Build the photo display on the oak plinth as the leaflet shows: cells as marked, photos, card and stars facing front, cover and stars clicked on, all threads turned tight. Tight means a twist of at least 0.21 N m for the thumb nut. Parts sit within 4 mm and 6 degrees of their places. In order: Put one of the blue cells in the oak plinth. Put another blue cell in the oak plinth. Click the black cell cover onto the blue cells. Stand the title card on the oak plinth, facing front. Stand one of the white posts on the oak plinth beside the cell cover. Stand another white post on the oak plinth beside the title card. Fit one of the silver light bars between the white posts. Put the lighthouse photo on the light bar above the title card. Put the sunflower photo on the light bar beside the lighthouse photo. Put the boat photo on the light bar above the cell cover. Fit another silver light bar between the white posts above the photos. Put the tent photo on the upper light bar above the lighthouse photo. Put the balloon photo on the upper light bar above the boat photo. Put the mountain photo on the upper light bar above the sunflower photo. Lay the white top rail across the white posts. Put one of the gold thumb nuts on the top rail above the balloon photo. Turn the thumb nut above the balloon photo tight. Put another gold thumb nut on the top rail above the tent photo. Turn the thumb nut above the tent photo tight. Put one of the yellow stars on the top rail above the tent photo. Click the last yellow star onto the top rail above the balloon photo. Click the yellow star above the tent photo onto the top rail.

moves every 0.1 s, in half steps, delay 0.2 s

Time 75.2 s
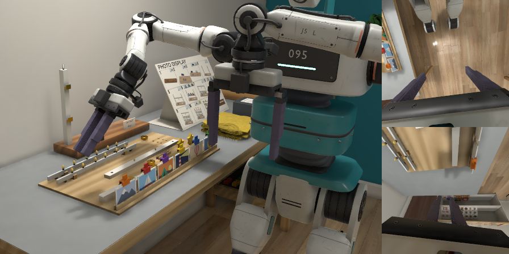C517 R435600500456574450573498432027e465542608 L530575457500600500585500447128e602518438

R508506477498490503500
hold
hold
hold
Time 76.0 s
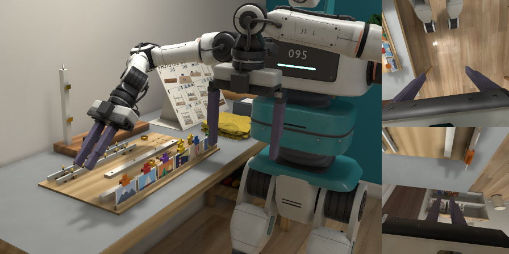C517 R437602491458570442581500442027e465551606 L531575457500600500585500447128e602518438

B461500500
B452500500
B445500500
B440500500
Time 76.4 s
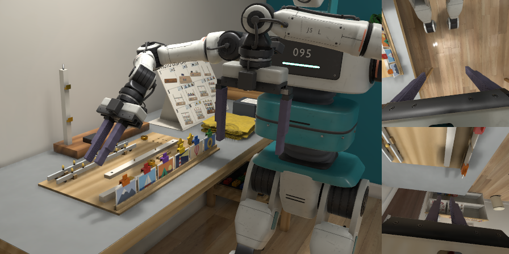C517 R445602503458570442581500442027e474551620 L538575469500600500585500447128e612518452

B437500499
B436500499
B438500500
B442500500
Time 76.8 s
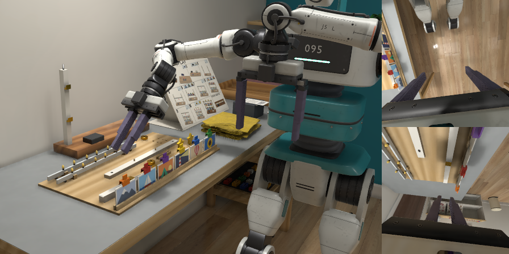C517 R459602526458570442581500442027e489551644 L552575492500600500584500446128e626518476

B448500500
B456500500
B466500500
B476500500
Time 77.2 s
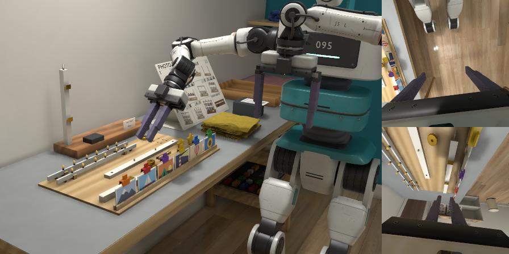C517 R472601545458570442581500442027e499551660 L565575511500600500584500446128e636518492

B487500500
hold
hold
hold
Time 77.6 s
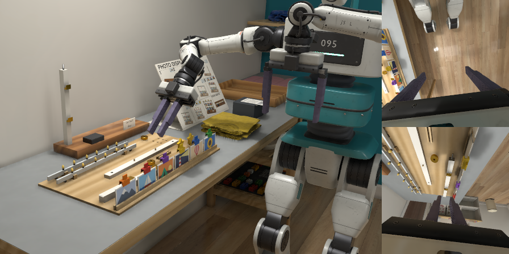C517 R478601555458570442581500442027e506551669 L571574521500600500584500446128e643518502

hold
hold
hold
hold
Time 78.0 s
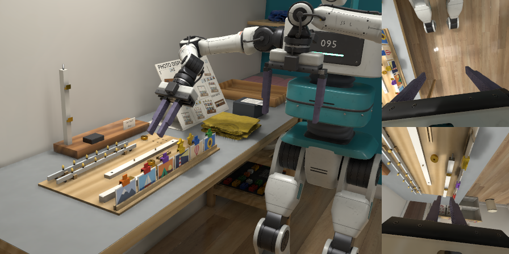C517 R477602555458570442581500442027e505551669 L571575520500600500584500446128e642518501

R498514496
R494530491500500500497
R490556483
R487576477
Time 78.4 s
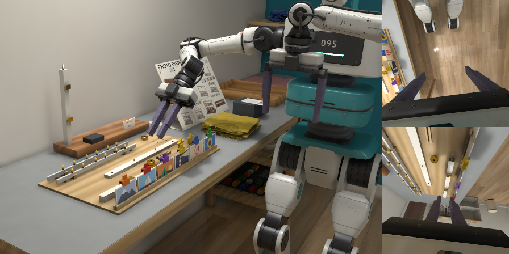C517 R477604554458570442581500442027e506553669 L571575520500600500584500446128e642518501

R486580471
R486572474
R489550481
R492526487
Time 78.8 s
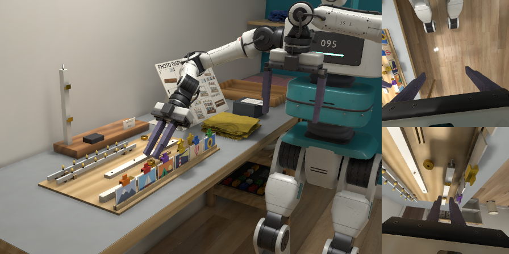C517 R474622548459570442581500442024e509569662 L571575520500600500584500446128e642518501

R494510494
hold
R500500500
hold
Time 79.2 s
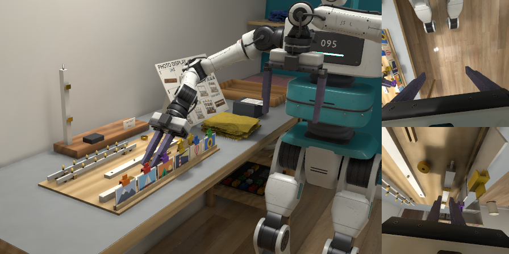C517 R473625547458570442581500442024e510572660 L571575520500600500584500446128e642518501

hold
hold
hold
R498500499
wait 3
R497504498
R493508493
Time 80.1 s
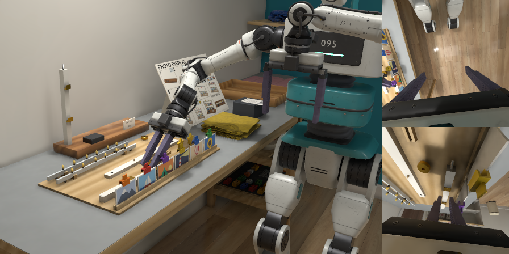C517 R472625546458570442581500442024e510572660 L571575520500600500584500446128e642518501

R488518485
R485526480
R484526477
R487522479
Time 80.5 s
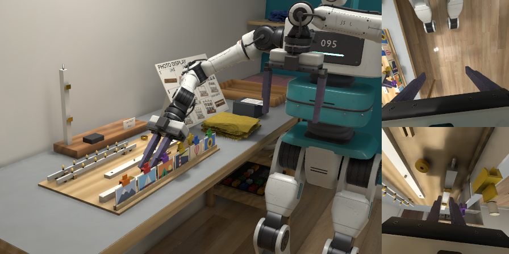C517 R471628544458570442581500442024e510574658 L571575520500600500584500446128e642518501

R492516487
R494510494
hold
hold
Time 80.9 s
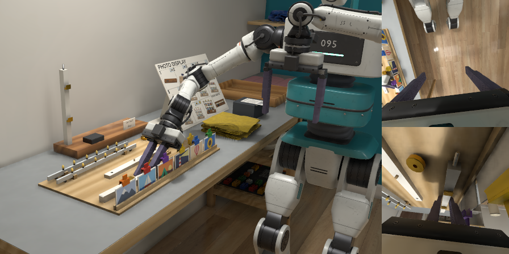C517 R468633540458570442581500442024e511578653 L571575520500600500584500446128e642518501

R500498500500500500476
hold
hold
hold
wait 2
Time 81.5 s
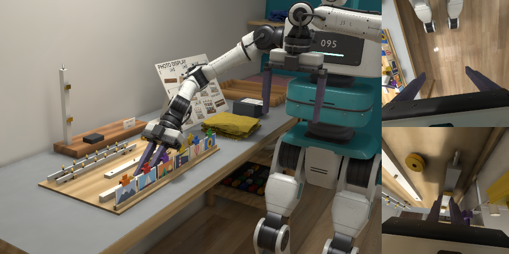C517 R468633540458570442581500442019e511578653 L571575520500600500584500446128e642518501

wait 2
R500494500
R500484500
R500462500
R500442500
R499426504499504497500e487474505
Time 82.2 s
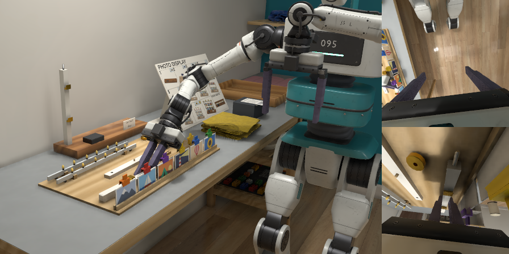C517 R468630540458570442581500442019e510577653 L571575520500600500584500446128e642518501

R498418511498508492500e486472507
R495428528497520479500
R494444544496532466500
R495458554496542459500
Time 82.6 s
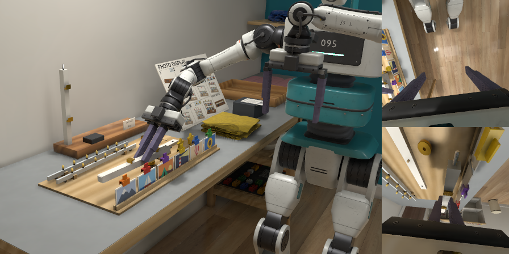C517 R468614542459572443578496438019e506570655 L571575520500600500584500446128e642518501

R493468560497550454500
R491470564499554456500
R491470564499554458500
R492468565501556460500
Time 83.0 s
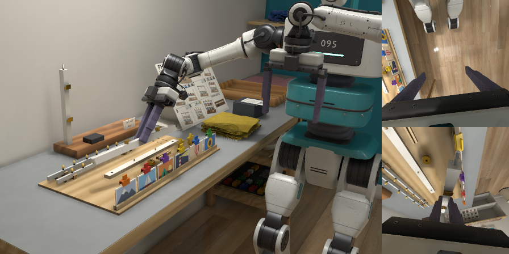C517 R466606553465581453553475419019e505565657 L571575520500600500584500446128e642518501

R492470565502556461500e496486502
R492470565503558463500e496488499
R492470565504560466500e494484498
R492470565507560468500e493486493
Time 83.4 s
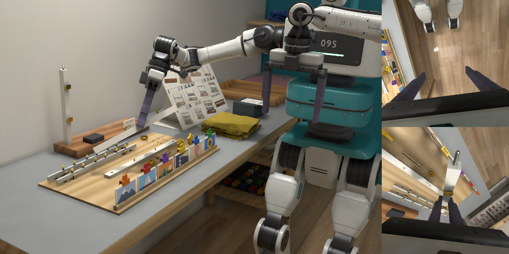C517 R465598569476591467500466406019e503560659 L571575520500600500584500446128e642518501

R492474565510560471500e492478497
R493480563511562473500e491464503
R493482563511564476500e492454509
R491484564512564479500e495456514
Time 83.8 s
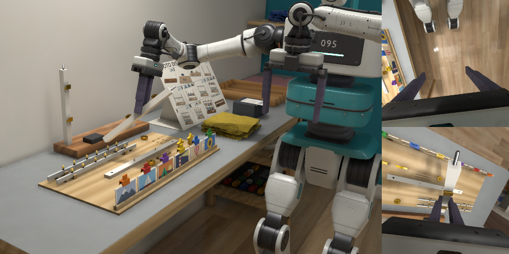C517 R463592583486597481450477417019e502554659 L571575520500600500584500446128e642518501

R490486565511564483500e498466513
R491486567511564488500e502472518
R492486565511566491500e504470522
R491484564508566496500e507462529
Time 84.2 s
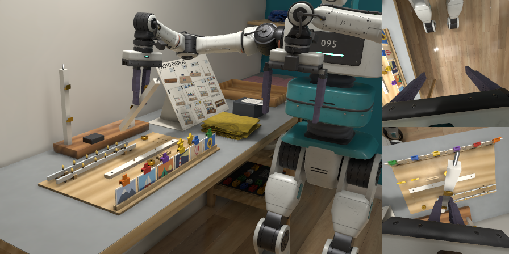C517 R462589596495600493417492445019e501548661 L571575520500600500584500446128e642518501

R488484564506566502500
R488486564504566508500
R485484562504566512500
R485482562503566517500
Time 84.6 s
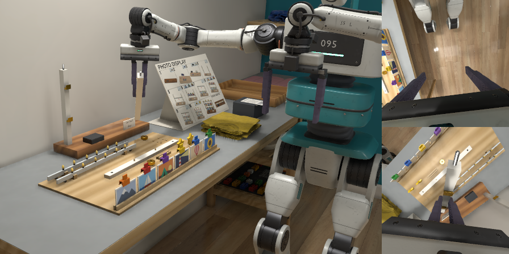C517 R460585610497600501400497492019e503539668 L571575520500600500584500446128e642518501

R485484562503564521500
R485484562502564523500
R485484562500564524500
R485484562498562528500
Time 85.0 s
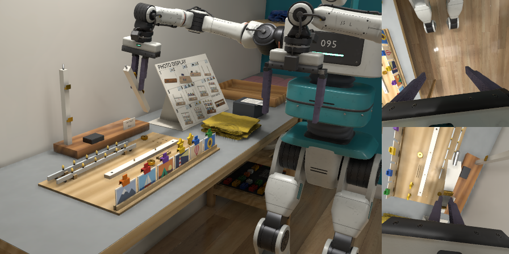C517 R456582624486599508410484541019e511523679 L571575520500600500584500446128e642518501

R485482562497560529500
R485482562494560530500
R482486563493560532500
R485494562490558532500
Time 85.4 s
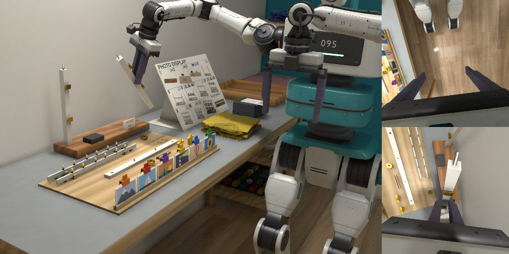C517 R452578640470594518450469581019e522509686 L571575520500600500584500446128e642518501

R485502562489558534500
R485508562485556536500
R485512562484554538500
R486514560481552538500
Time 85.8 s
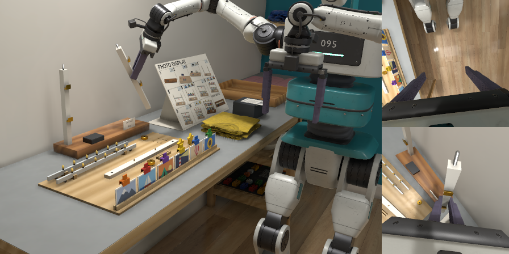C517 R449577652459587526492468595019e527505689 L571575520500600500584500446128e642518501

R486516560480550540500
R489518553481544535500
R491520542484534528500
R495518525492522516500
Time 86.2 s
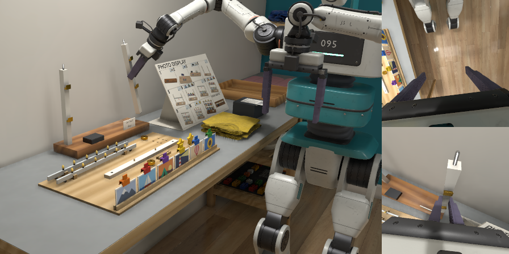C517 R446580666446577533537486592019e533503693 L571575520500600500584500446128e642518501

R498514511497510508500
R501508503
hold
R500500500
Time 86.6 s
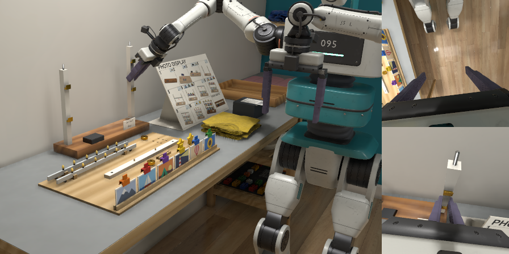C517 R444585672441571538554500584019e533505694 L571575520500600500584500446128e642518501

hold
hold
R500504500
R500508500
R499512497
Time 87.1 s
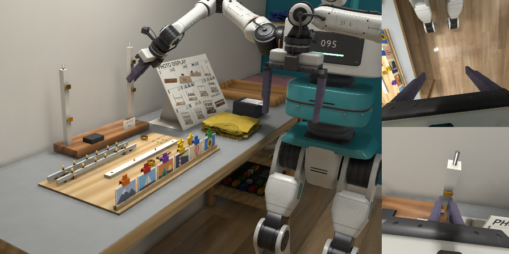C517 R444585672441572538554500584019e533505694 L571575520500600500584500446128e642518501

R501516498
R500520500
R500520500
R500520500498502499500
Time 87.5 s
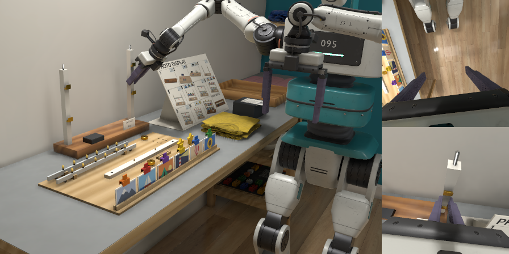C517 R444589672441572538554500584019e532506693 L571575520500600500584500446128e642518501

R500524500
R500524500498500499500
R500518500
R500512500498500499500
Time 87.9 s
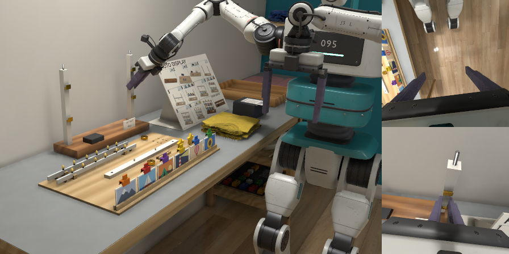C517 R444594672442572538554500584019e530508692 L571575520500600500584500446128e642518501

hold
R499502497
R501502498498500499500
hold
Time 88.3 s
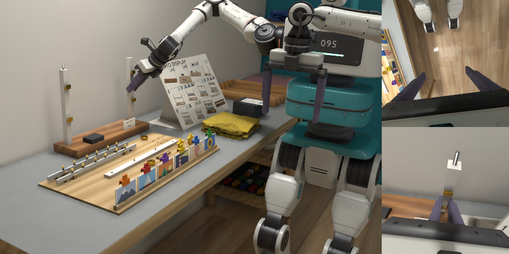C517 R444595672442572538555500584019e529508692 L571575520500600500584500446128e642518501

hold
R501502498498500499513
hold
hold
hold
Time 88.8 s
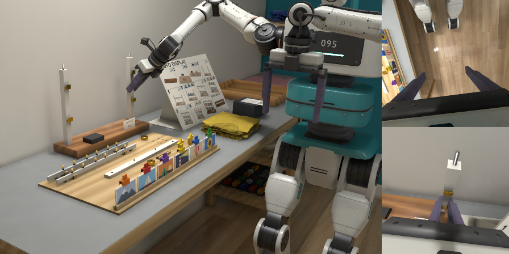C517 R444595672442572538555500584019e529508692 L571575520500600500584500446128e642518501

hold
R499498502
hold
hold
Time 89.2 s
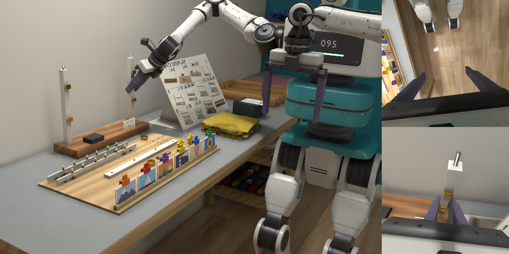C517 R444596672442573537554500584032e529508692 L571575520500600500584500446128e642518501

hold
R506492494
R517480490
R530462481
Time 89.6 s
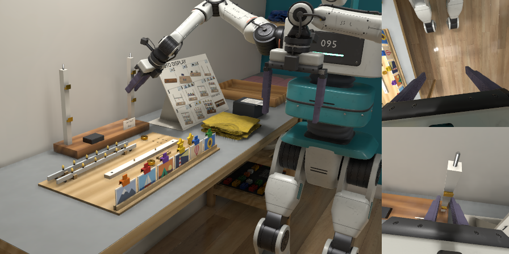C517 R444595672442573537555500584032e530508692 L571575520500600500584500446128e642518501

R538452473501498498492
R535462459504492493500e509494504
R523480445508484488500
R506508427512474479500
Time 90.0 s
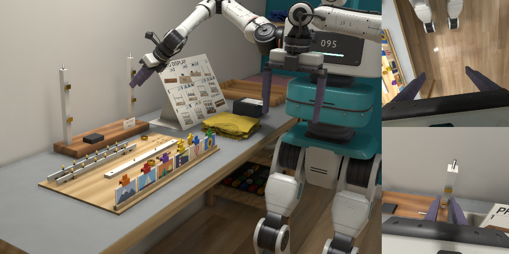C517 R451587667442573537553499585032e533505694 L571575520500600500584500446128e642518501

R493530413516466472500
R485540408517462471500
R486540406516460470500
R487540405515460471500
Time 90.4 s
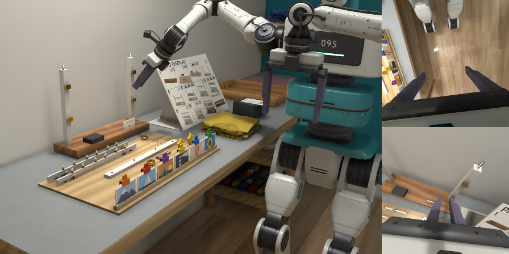C517 R452588652447578533536485592024e525509689 L571575520500600500584500446128e642518501

R486540403514458473500
R485542405511456473500
R486540406511456473500
R486538406510454475500
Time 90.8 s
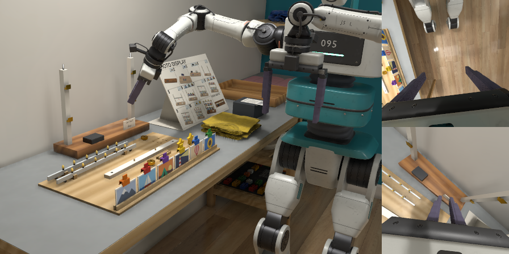C517 R449597631456586528501470595024e510525679 L571575520500600500584500446128e642518501

R486540403508454477500
R486540403507452478500e477572417
R486538403507452478500e483554414
R485538405505452479500
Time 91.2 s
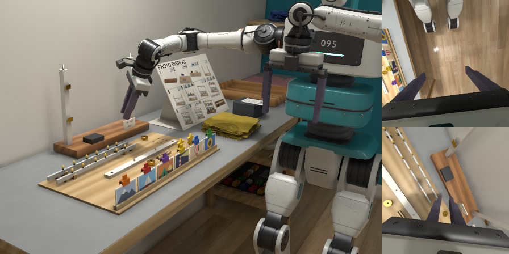C517 R446606610466592521463467587024e502546663 L571575520500600500584500446128e642518501

R486540406503452481500
R486538418502456482500
R487536433502464487500
R489530459500478493500
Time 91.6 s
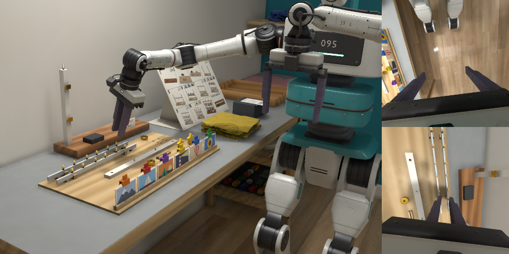C517 R443615589477596515429473565024e499557643 L571575520500600500584500446128e642518501

R491520484498490499500
R494510498
hold
hold
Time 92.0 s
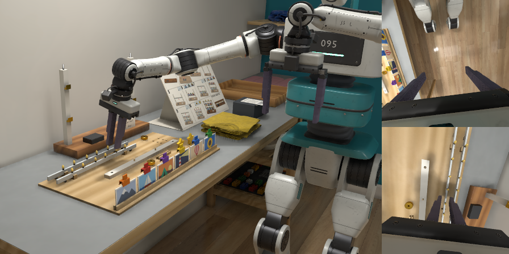C517 R441622579482598511417479551024e499559631 L571575520500600500584500446128e642518501

hold
R499504502
R496512502
R493526503
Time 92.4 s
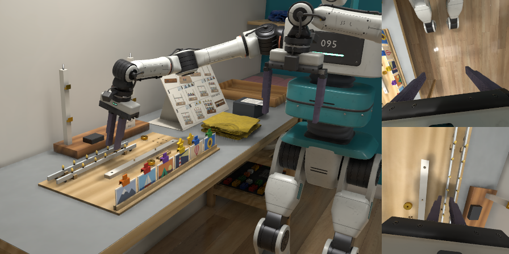C517 R441623579481598511417478551024e499559631 L571575520500600500584500446128e642518501

R492536504
R494538506
R494534506
R496522502
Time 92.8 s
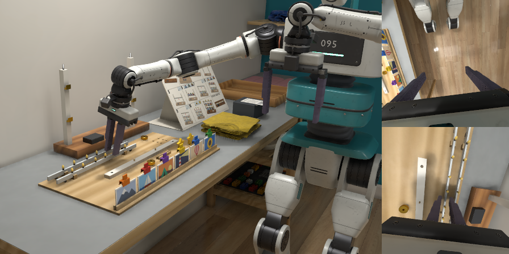C517 R439630580482598511417478551024e500561631 L571575520500600500584500446128e642518501

R497512501
hold
hold
R500500500500500500476
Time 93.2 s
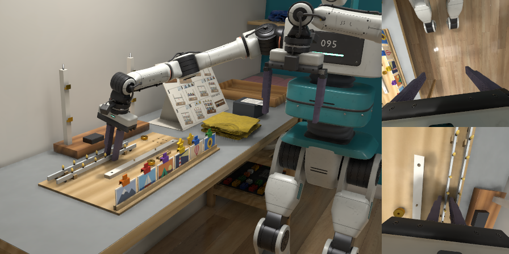C517 R439633581481598511417478551024e500562630 L571575520500600500584500446128e642518501

hold
hold
hold
hold
hold
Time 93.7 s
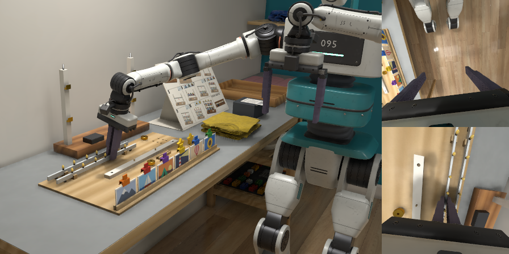C517 R439633581482598511417479551005e500562630 L571575520500600500584500446128e642518501

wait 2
R499494502
R499484502
R498466503
R499452509
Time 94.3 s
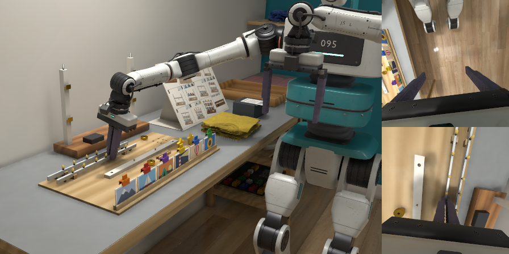C517 R439632581482598511417479551005e500562630 L570575520500600500584500446128e642518501

R500440522499500497500
R498432539498500496500
R498428557496500495500
R497428568497502493500
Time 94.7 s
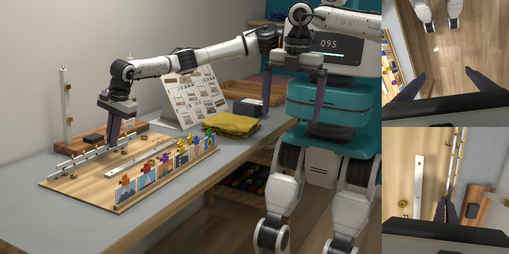C517 R438621584482598511417479551005e499558634 L571575520500600500584500446128e642518501

R495430572496502492500
R495430572496500492500
R496430574497500493500
R497430573497502493500
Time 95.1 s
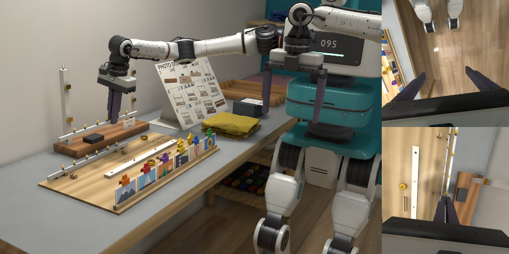C517 R438603601487599507416485552005e498549649 L571575520500600500584500446128e642518501

R497430573498502492500
R496430574497502493500
R496430574496500492500
R497432573497500493500
